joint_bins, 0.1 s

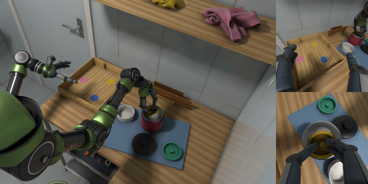R joints -14 34 69 -35 -76 -170, 688 -192 124, -13 -47 -87, -99 12 9, 21, tips 0 -20 146, 12 18 146, -12 18 146. L joints 29 -3 120 75 -105 42, 531 241 227, 81 -38 -45, -42 -91 0, 126, tips 0 75 145, 12 -74 147, -12 -74 147. Torso joints 658. Base. Camera 40 -580 1071, 54 40 -74, 63 -77 5

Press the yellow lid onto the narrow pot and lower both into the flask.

128 127 128 128 129 128 43 128 128 128 128 128 128 128 128 128 128 128 128 128 128 128 255 128 128 128 128 128 128 128 128 128 128 128 128 128
